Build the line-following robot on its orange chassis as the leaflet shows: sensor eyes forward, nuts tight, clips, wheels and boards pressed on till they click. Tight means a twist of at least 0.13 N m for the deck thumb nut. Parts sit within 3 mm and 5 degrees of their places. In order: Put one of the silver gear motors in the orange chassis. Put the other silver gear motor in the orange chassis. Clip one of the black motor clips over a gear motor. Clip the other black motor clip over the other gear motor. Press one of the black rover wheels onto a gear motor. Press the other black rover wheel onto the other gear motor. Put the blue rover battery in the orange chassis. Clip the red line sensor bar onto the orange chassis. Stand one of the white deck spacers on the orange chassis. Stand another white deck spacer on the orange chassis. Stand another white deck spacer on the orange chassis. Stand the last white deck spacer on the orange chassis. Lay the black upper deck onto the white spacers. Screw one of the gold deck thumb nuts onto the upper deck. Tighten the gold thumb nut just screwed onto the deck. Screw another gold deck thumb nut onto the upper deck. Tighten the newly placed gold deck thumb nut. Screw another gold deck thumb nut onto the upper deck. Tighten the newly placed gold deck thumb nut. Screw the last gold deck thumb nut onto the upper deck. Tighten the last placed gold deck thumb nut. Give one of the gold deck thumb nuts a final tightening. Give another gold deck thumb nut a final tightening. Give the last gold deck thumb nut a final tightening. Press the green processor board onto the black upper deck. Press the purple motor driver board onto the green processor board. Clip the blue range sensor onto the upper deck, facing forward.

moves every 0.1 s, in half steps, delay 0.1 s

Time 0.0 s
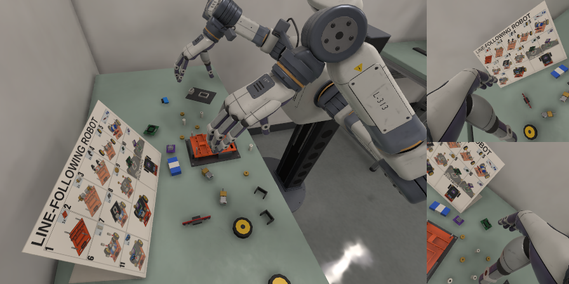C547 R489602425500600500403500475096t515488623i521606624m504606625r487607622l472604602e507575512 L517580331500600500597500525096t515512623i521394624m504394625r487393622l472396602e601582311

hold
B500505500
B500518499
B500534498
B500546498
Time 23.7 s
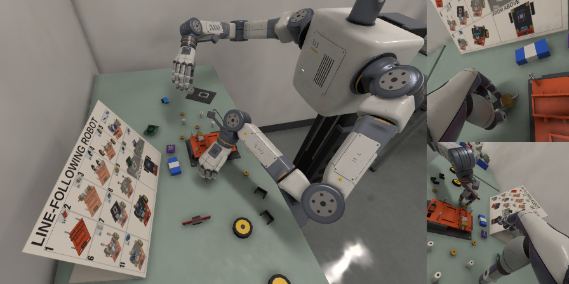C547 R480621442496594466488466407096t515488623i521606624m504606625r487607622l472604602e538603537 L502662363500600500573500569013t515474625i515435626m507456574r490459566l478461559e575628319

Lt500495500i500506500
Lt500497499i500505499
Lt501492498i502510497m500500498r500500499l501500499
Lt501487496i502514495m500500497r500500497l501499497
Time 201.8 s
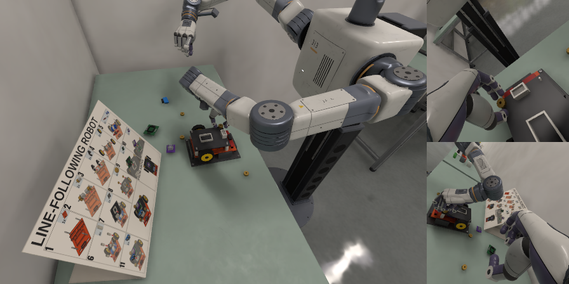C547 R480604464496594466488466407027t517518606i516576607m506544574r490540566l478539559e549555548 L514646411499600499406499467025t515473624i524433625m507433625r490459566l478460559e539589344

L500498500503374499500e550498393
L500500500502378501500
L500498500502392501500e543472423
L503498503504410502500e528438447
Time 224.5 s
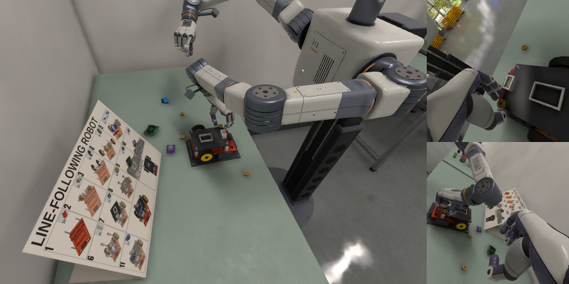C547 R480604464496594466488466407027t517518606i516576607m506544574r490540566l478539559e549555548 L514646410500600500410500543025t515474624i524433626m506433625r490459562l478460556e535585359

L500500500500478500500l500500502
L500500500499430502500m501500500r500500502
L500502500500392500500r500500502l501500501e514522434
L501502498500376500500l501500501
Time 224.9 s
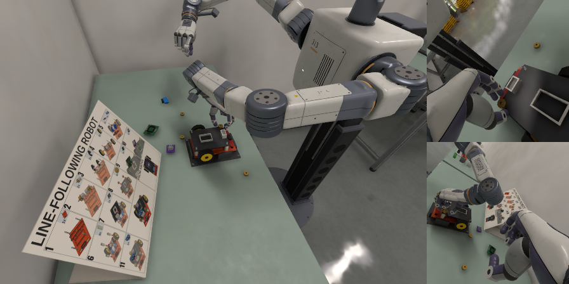C547 R480604464495594466488466407027t517518606i516576607m506544574r490540566l478539559e549555548 L514646411500600500401500513025t515473624i524433626m506433625r490459564l478460558e536586356

L499500497502376501500r500500502e529518401
L500500500502374501500l500501501
L499498502502376501500e549506390
L502498501502374501500
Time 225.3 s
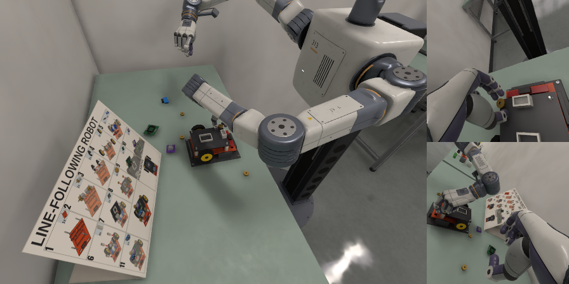C547 R480604464496594466488466407027t517518606i516576607m506544574r490540566l478539559e549555548 L514647411499600499427499431025t515473624i524433626m507433625r490460566l478461559e542590337

L500498500503384499500l501500500e548482412
L502500501504398500500e536458433
L501498503504414502500e517418462
L501500503502420501500e505392485
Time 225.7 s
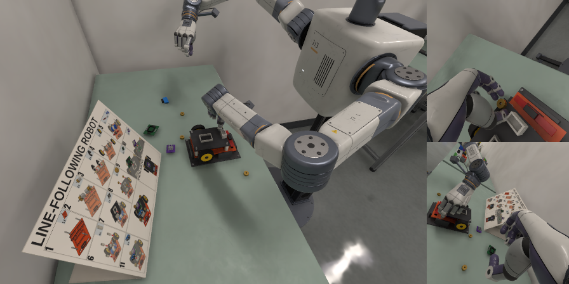C547 R480604464496594466488466407027t517518606i516576607m506544574r490540566l478539559e549555548 L514647411500600500497500400024t515473624i524433626m507433625r490460566l479461560e551586319

L500500500500430500500
L503500499500438500500e503452499
L503502499500440500500
L501500498500436500500
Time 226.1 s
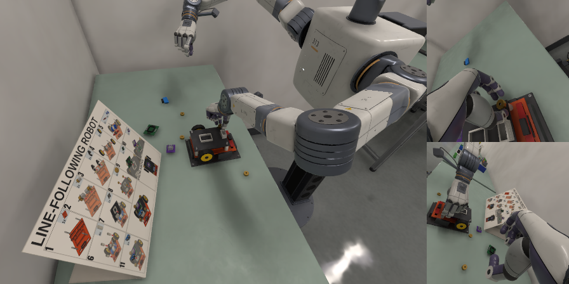C547 R480604464496594466488466407027t517518606i516576607m506544574r490540566l478539559e549555548 L514647411500600499544499410024t515472624i524433626m507433625r490459566l479461560e551569317

L500498500500426500500
L499500502501418503500
L497498501501408503500
L497500501500392500500e466548553
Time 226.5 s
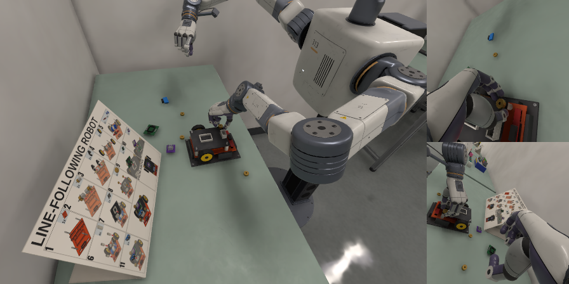C547 R480604464495594466488466407027t517518606i516576607m506544574r490540566l478539559e549555548 L514647410500600500584500446024t515473624i524433626m507433625r490459566l479461560e551575317

L497500501500380500500
L499500502497374501500e449544604
L502500501497394501500
L504500502497438501500
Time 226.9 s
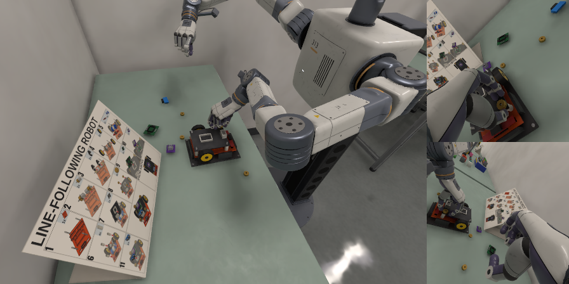C547 R480604464496594466488466407027t517518606i516576607m506544574r490540566l478539559e549555548 L513646410500600501597500526024t515473624i524433626m507433625r490459566l479461560e543585331

L503502499498480499500
hold
hold
L500500500498500499500
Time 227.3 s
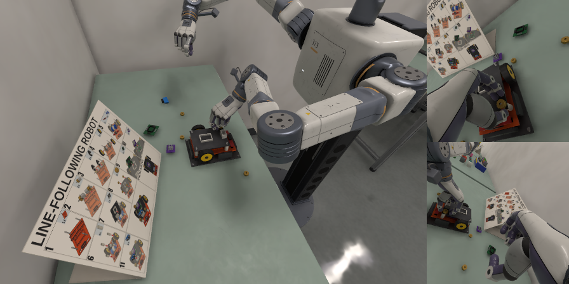C547 R480604464495594466488466407027t517518606i516576607m506544574r490540566l478539559e549555548 L514646410499600500591500542024t515473624i524433626m507433625r490459566l479461560e541588338

L499500502
Lt500495500i500506500m500506500
hold
Lt500495500i500506500m500506500
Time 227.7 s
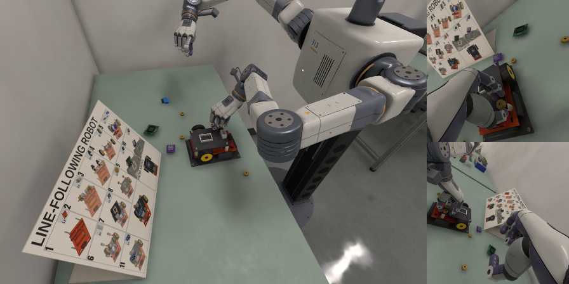C547 R480604464496594466488466407027t517518606i516576607m506544574r490540566l478539559e549555548 L514646411500600500591500542019t515471624i524436626m507436626r490459566l479461560e541588338

Lt500501500i500506500m500506500
Lt500501500i500506500m500501500
Li500506499
Lt500493499i500502499m499504498
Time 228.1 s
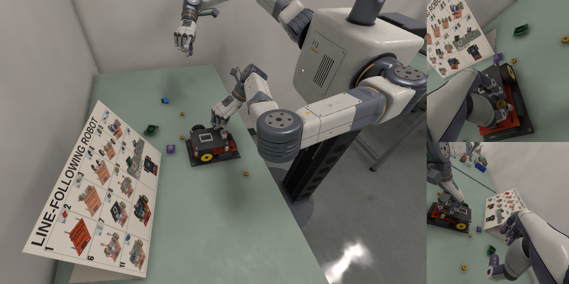C547 R480604464496594466488466407027t517518606i516576607m506544574r490540566l478539559e549555548 L514646410500600500591501542015t515471625i524442626m507440626r490459566l479461560e541588338

Lt501487497i499504498m499507497r500500497l500500498
L502502501500518500500e504490486
L500502500501564498500t501487496i498506498m500507497l501500497
L500502500501604498500r500500497l501499497e536460415
L501500498500622500500t500486496i499506498m500508497
